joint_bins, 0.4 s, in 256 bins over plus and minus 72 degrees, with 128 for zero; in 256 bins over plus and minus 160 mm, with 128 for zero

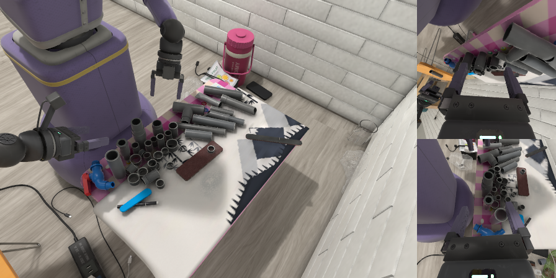R joints -3 48 -14 102 107 -57 65, 267 -135 423, 8 85 -51, 98 4 20, 68. L joints -9 31 -13 119 40 -60 -28, 255 119 377, 18 -44 -88, 73 66 -18, 68. Torso joints 13. Camera 705 -286 928, -35 50 -79, 78 62 5

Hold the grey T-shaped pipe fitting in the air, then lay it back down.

128 128 128 128 128 128 128 255 143 141 98 132 89 116 63 255 128
